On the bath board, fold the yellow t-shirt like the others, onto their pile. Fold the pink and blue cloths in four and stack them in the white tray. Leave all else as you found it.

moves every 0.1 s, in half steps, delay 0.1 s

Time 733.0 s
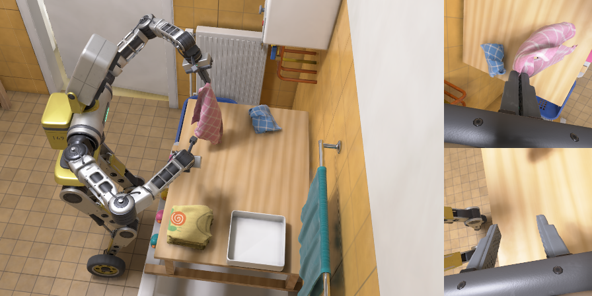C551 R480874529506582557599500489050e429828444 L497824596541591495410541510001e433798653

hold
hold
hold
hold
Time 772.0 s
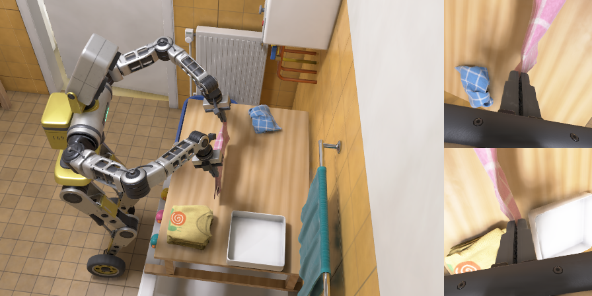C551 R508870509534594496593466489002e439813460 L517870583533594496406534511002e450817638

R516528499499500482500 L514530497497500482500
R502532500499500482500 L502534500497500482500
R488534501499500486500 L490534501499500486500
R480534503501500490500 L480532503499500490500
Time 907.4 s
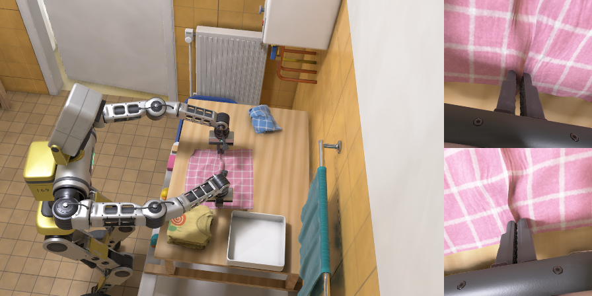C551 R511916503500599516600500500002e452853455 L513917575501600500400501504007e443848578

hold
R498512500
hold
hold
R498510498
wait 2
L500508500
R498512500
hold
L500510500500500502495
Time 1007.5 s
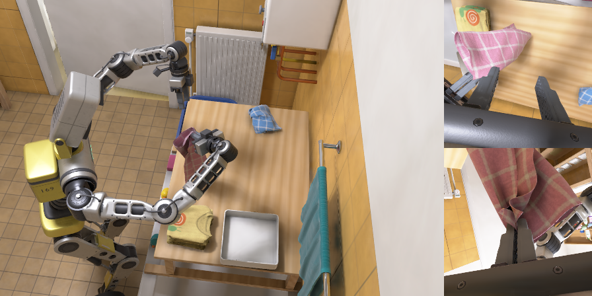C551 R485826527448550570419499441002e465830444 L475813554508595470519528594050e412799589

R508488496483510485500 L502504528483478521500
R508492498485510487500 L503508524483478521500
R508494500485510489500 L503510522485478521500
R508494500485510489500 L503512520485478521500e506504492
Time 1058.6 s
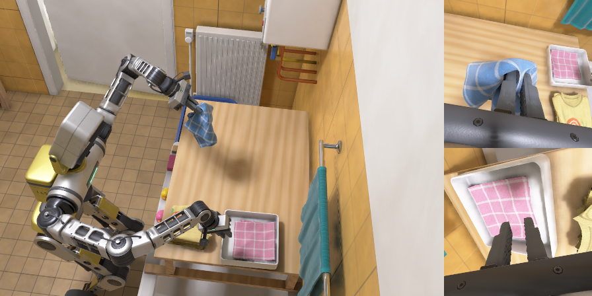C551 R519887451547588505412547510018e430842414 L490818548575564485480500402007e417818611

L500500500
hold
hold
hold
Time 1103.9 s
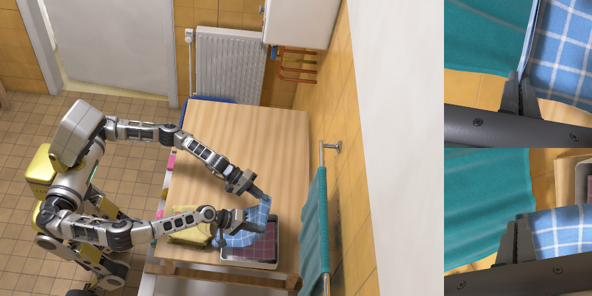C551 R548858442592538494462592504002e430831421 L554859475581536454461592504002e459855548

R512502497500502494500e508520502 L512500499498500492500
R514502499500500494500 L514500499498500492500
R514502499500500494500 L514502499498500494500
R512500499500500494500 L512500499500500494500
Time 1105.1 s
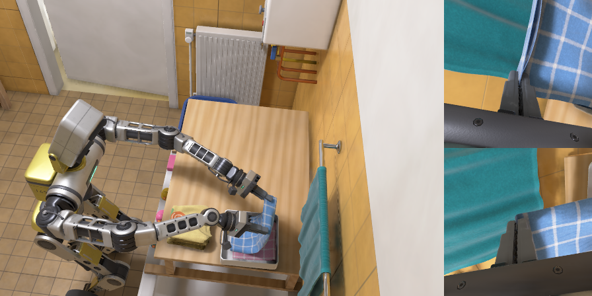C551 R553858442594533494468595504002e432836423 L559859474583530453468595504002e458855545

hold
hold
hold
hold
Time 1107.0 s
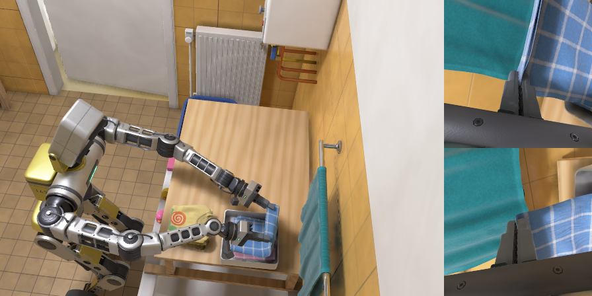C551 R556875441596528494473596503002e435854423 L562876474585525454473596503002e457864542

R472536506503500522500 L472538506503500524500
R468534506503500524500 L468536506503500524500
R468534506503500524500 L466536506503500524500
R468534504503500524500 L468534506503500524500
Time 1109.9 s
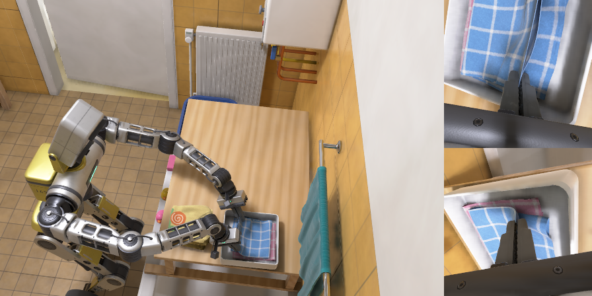C551 R530905447550587500414550510002e435854423 L535907479542581459414550510002e457868549

L500500502
hold
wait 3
R498502500 L498502500
R496504500 L496506500500500502500
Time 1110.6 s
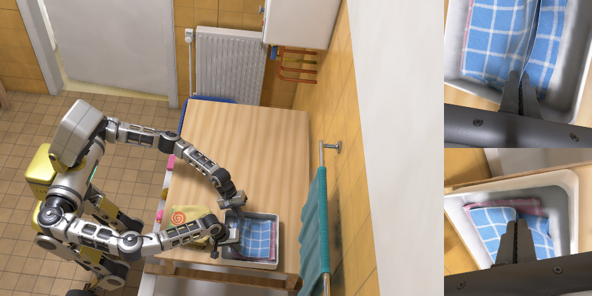C551 R530905447550586500414550510002e435854423 L535907480543581459414550510002e457868550

R494506500500500502500 L494508502
R494508500 L494508502500502502500
R494508502500500502500 L494508502500500502500
R496508500 L494508502500500502500
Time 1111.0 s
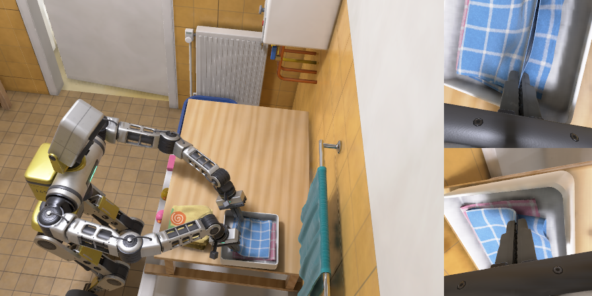C551 R529907447550587500414549510002e434855422 L534909480541581458414549510002e457869551

R496504500500500502500 L496506500
hold
hold
hold
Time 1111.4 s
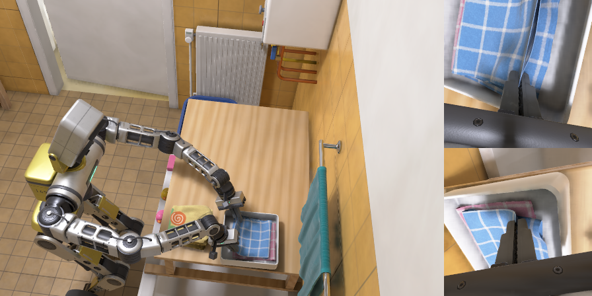C551 R528908447549587500413549510002e434855422 L533910480541581458413549510002e457870551

hold
R502500500500500500516 L500500500500500502516
hold
L500500500500500500500
hold
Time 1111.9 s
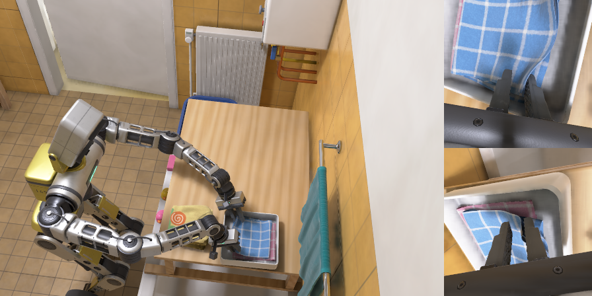C551 R529908447549587500413549510018e434855422 L533910480540582458413548510018e457869551

hold
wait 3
R494494500 L496494502
R488488501e495486482 L490486501
R482482501 L484478501
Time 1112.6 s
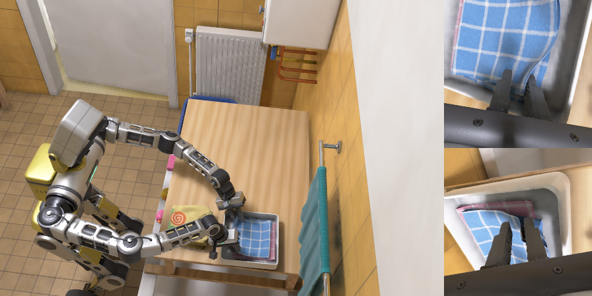C551 R527906447549587500413549510018e434854420 L532909480540581458413548510018e457869552

R478478503500500498500 L480474501500500498500
R478474501 L478474503
R480470499500500498500 L478472501500500498500
R480470501 L480470501
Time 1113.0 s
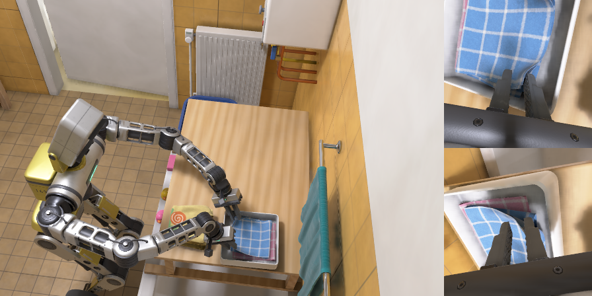C551 R523901448550587500414550510018e431850415 L528903480542581458414550510018e458868557

R482470501 L482470501
R484470501502500502500 L484468499
R484470499 L484470499500500502500
R484468499500500502500 L486468499500500504500
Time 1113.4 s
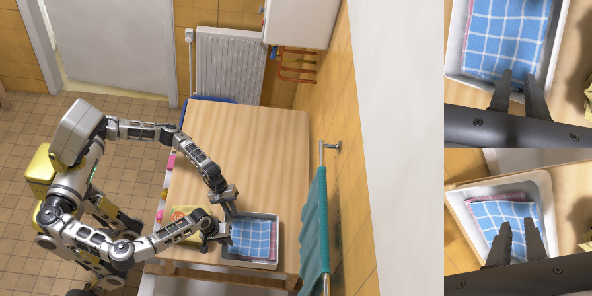C551 R520895448550587500414549510018e430846411 L524897480542581458414550510018e458865559

R486468499500500504500 L486468501
R488466501 L486466499500500502500
R490466499 L488468499500500502500
R490472499500500502500 L492472498500500502500
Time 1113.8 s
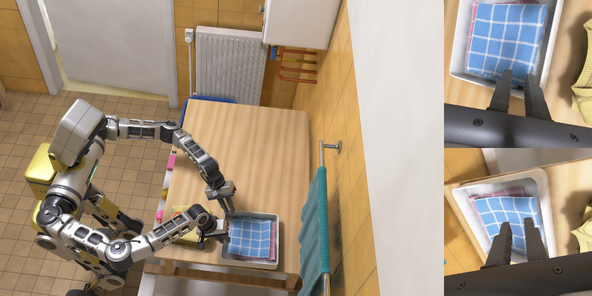C551 R517888448548588500413548510018e428843410 L521890480540582459413548510018e458862560

R494480500 L494480500
hold
R500498500
hold
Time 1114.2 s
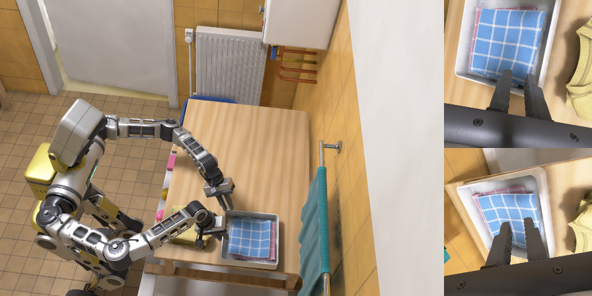C551 R516885448547588500412547510018e428841410 L520887480540582459412547510018e458861560

hold
R500510500502500502508 L498508498502500502508
R498522500502498504500 L496520498504500506500
R498538498504498508500 L496534498504498508500
R496546496503498510500 L494540498505498510500
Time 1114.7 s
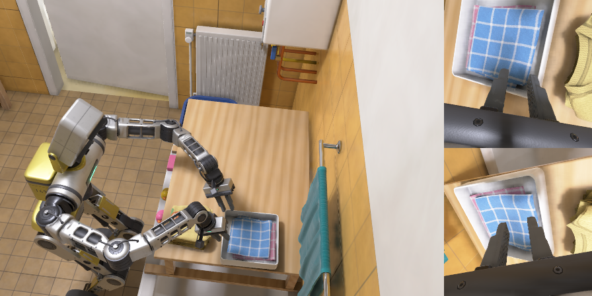C551 R515888448546589502411545510026e429844410 L520889480537584460411545511026e458862559

R496550498505498510500 L494544498505498510500
R496550498505498510500 L492544498505498510500
R498540498504498508500 L494536500506498508500
R498528500502500506500 L496524500504498506500
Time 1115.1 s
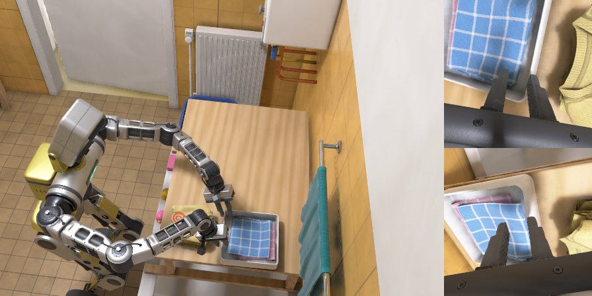C551 R515898447538592505408538510026e430849411 L518899480532588464408537511026e458864556

R498514500502500504500 L498512500
hold
hold
R500500500
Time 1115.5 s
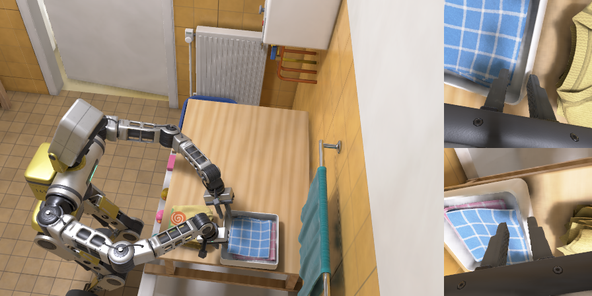C551 R514901447536593506407535510026e430850411 L518901480530589465407536510026e458864555

L500500500
R500504500 L500506500
R500510500 L500510500
R500512500 L500512500
R500512500 L500512500
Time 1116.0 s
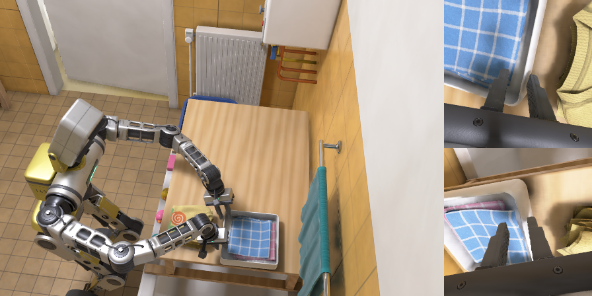C551 R514903447536593506407535510026e430850411 L518903480530589465407536510026e458865555

R500512500 L500512500
R500512500 L500512500502500502500
R500512500 L500512500
R500512500 L500510500
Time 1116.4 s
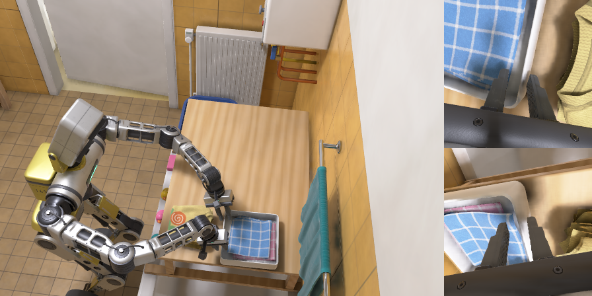C551 R514905447536593506407536510026e430852411 L518905480529589466407535511026e458866555

R500512500 L502512500
R500510500500500502500 L502512500
R502508500 L500510500
R502506500 L500506500
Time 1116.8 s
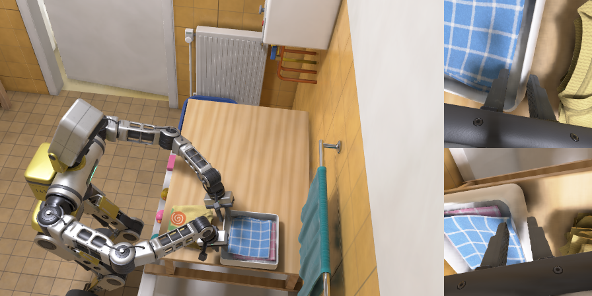C551 R515907447535593506407535510026e430853412 L518907480529589466407535511026e458867554

R506504500 L506502500
R510500499 L510500499
R512500501 L512500499
R512500499 L512500499
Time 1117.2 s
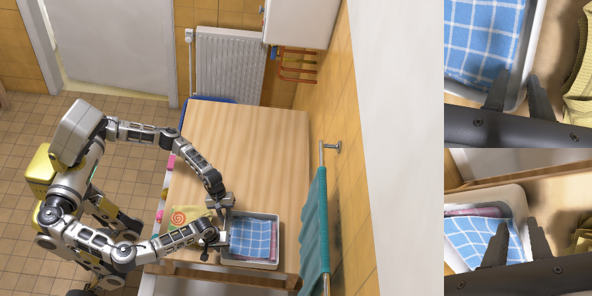C551 R516908447535593506407535510026e431853414 L520908480529589466407534511026e458867553

R512500499 L512500499
R512500499 L512500499
R510500499 L512500499500500500500
R510500499 L512500499
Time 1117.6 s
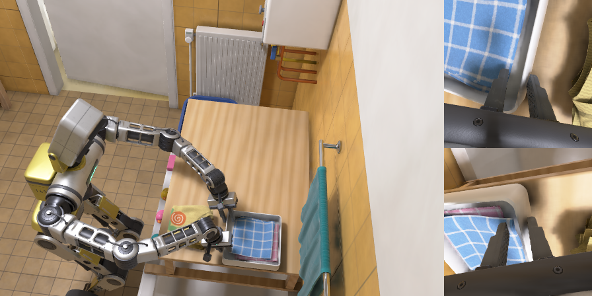C551 R519908446535593506407535510026e432853416 L523908479529589466407534511026e458866551

R512500499 L512498499
R512500501 L512498499
R514500499 L512500499
R512500499 L510502499
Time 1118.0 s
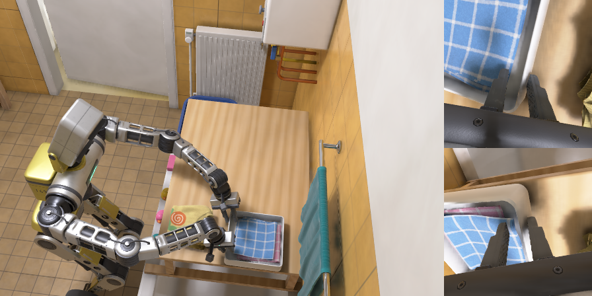C551 R521908446535593506407534510026e434854420 L525908479529589466407534511026e458865548

R512500499 L510502499
R510500499 L510500499
L508500498
hold
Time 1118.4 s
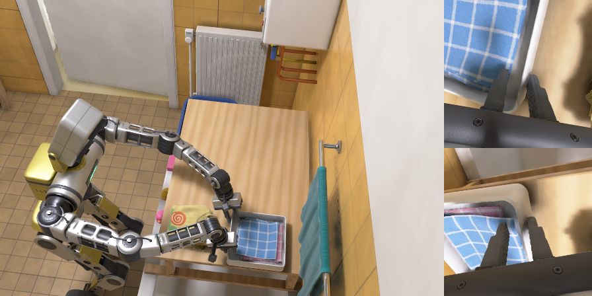C551 R523908446535593507407534510026e435854422 L527908479529589466407534511026e458864545

R502500498
hold
hold
R494494502 L494494502
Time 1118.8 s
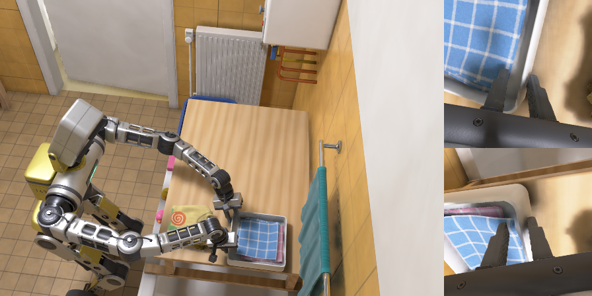C551 R523908446535593506407535510026e435854422 L527908479529589466407534511026e458864545

R488488501 L488488503
R486478501 L486478503
R488472501 L488470501
R490466501500500498500 L492462500498500500500
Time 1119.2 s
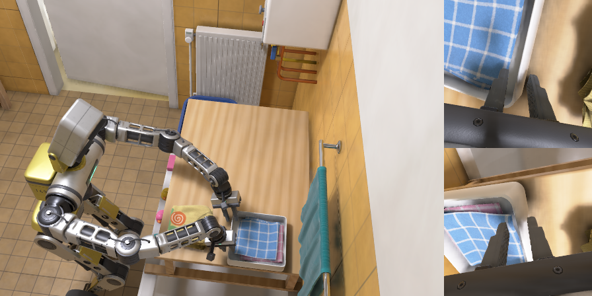C551 R521904446535593506407535510026e433852419 L525903479529589466407535511026e458863549

R492462502 L494460500498500498500
R496464500 L496466500
R498472500 L498474502
R500484500 L500486500
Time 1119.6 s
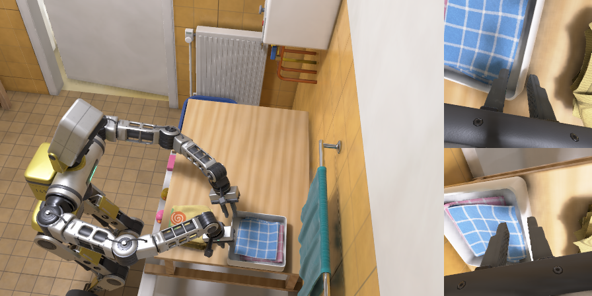C551 R520896446536593506407536510026e432848417 L524896479530589465407536511026e458860550

L500496500
hold
hold
R492490502500500498540 L491490512500500498540e503506514
R484476503500500498540e489478481 L480478525502498498540
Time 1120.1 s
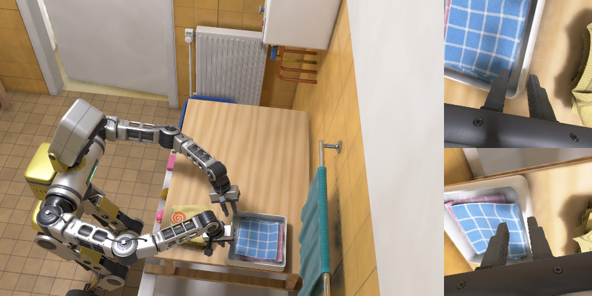C551 R519895446537593506407536510047e432848416 L523895480530589465407536511044e459860551

R472460504500500498540e487468475 L469464542502498498540
R463452508498500500524 L461454552502500496524
R457452507498500500500 L457454556502500496500
R457450507500500498500 L455456555502498496500
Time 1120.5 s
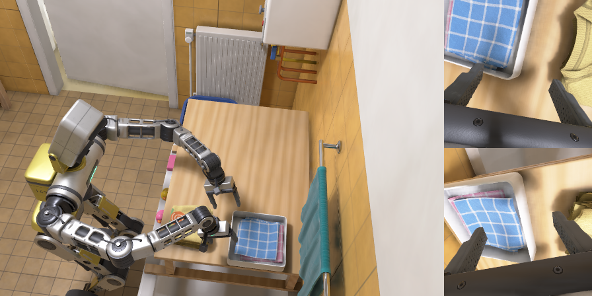C551 R513887448538592506408537510090e428841410 L517887489533588467408538510090e458859565

R458452505500502498500 L453458557502498496500
R455454507 L453460557504500498500
R455456509498500500500 L453462557504500498500
R455458509498500498500 L451464555502498496500
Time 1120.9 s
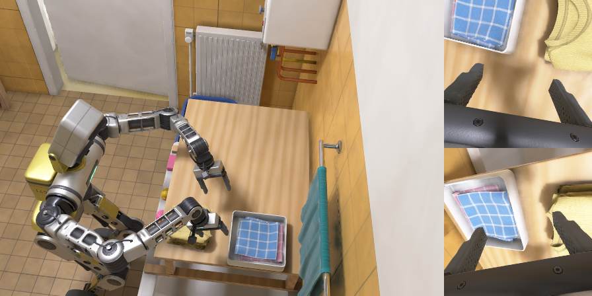C551 R504877449539592505408538511090e423836405 L507879501536588469409540510090e455857579

R453462507 L449466557502498496500
R451464507 L449466557
R449464507500500498500 L449468557502500498500
R449466509 L447470557502500496500
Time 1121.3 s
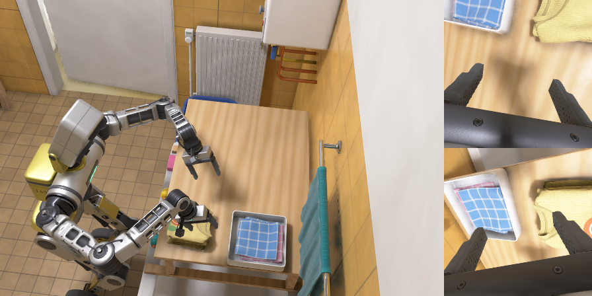C551 R494868451540591504409540511090e419831400 L496871513538587470410543510090e450855591

R447466509 L445472557504498496500
R447468509498500500500 L445474557
R445470509 L445476557502500498500
R447472509498500498500 L445478557502500498500
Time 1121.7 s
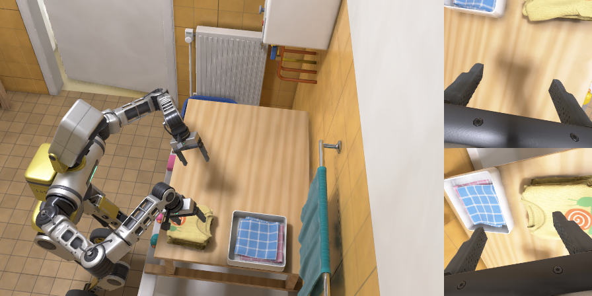C551 R482861453542591503409541511090e414828397 L484865526541587473411545510090e442853602

R456480505 L453482545502498498500
R468486504 L466488532
R484494503 L483494515502500500500
hold
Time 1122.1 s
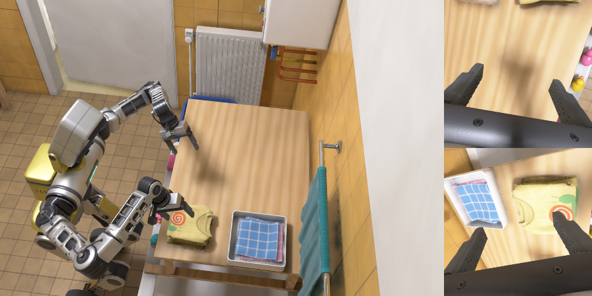C551 R474857455543590503410542510090e411826395 L475862535543586474412547509090e436852609

hold
hold
hold
hold
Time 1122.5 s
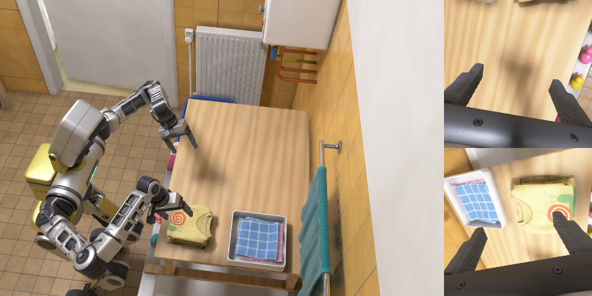C551 R474857455542591503410542510090e411826395 L475862535543587474412546510090e436852609

hold
hold
hold
hold
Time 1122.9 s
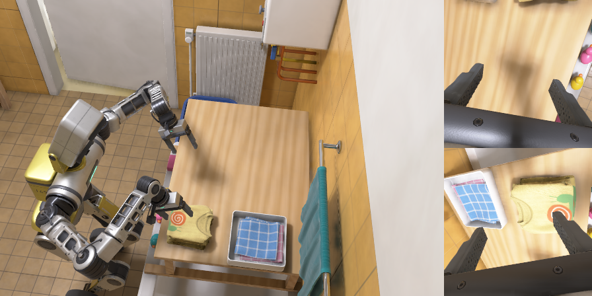C551 R474857455542591503410542510090e411826395 L475862535543587474412546510090e436852609

hold
hold
hold
hold
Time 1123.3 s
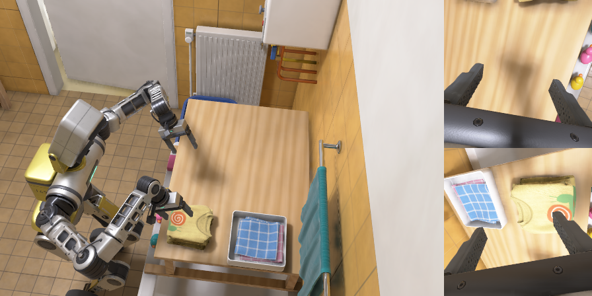C551 R474857455542591503410542510090e411826395 L475862535543587474412546510090e436852609

done
